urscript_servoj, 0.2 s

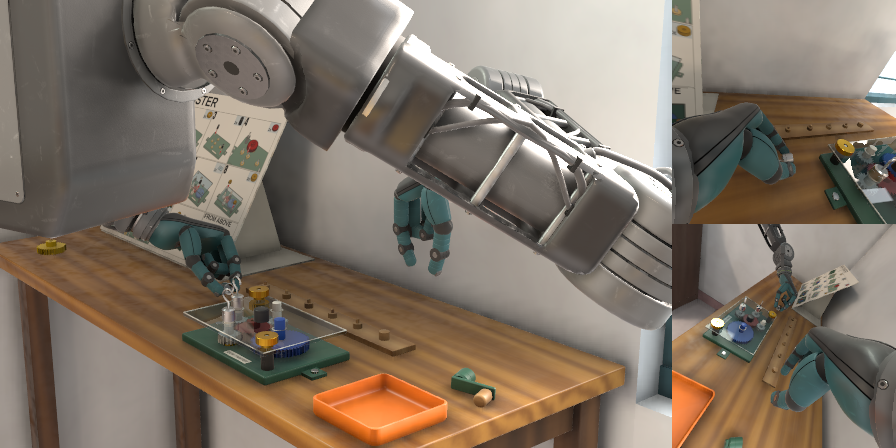R joints 36 49 -43 114 75 -69 -23, 469 -141 943, -1 0 -100, 35 94 0, 16, tips 15 25 125, 15 69 126, 6 43 74, -10 40 66. L joints 46 60 -76 87 133 -30 -23, 523 214 835, -22 -67 -71, -95 32 -1, 4, tips 15 -32 124, 16 -59 126, 7 -44 65, -10 -41 58. Torso joints 372. Base. Camera -546 -700 1278, 80 54 -24, 56 -83 -1
servoj([0.6321, 0.8558, -0.7548, 1.9855, 1.3070, -1.2050, -0.4072]) # right
rq_move(213) # right
set_thumb([0.015, 0.025, 0.125]) # right
set_index([0.015, 0.069, 0.126]) # right
set_middle([0.006, 0.043, 0.074]) # right
set_ring([-0.010, 0.040, 0.066]) # right
servoj([0.8052, 1.0456, -1.3217, 1.5159, 2.3299, -0.5177, -0.3936]) # left
rq_move(243) # left
set_thumb([0.015, -0.032, 0.124]) # left
set_index([0.016, -0.059, 0.126]) # left
set_middle([0.007, -0.044, 0.065]) # left
set_ring([-0.010, -0.041, 0.058]) # left
set_torso([0.372])
set_base([0.000, 0.000, 0.0000])

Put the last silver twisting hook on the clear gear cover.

set_middle([0.007, 0.044, 0.074]) # right
set_ring([-0.010, 0.040, 0.065]) # right
servoj([1.0039, 1.0580, -1.5141, 1.6565, 2.0018, -0.3864, -0.1074]) # left
rq_move(255) # left
set_thumb([0.016, -0.042, 0.122]) # left
set_index([0.017, -0.050, 0.123]) # left
set_middle([0.007, -0.045, 0.063]) # left
set_ring([-0.010, -0.042, 0.056]) # left
set_base([0.000, 0.000, 0.0003])
